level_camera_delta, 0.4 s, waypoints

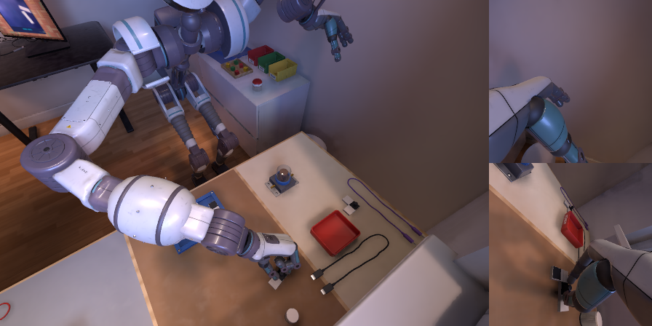R 80 691 161, 18 90 -41, 95 -4 32, 6, tips 21 39 153, 24 76 155, 8 54 93. L 344 398 844, 58 75 -33, -50 0 -87, 119, tips 21 14 152, 30 -130 154, 6 -130 154. Base. Camera 720, -3 78 62, 100 3 0

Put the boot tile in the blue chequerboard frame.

R500501500500500500494t501503500i501492500m500500500 L500500500 B500500500
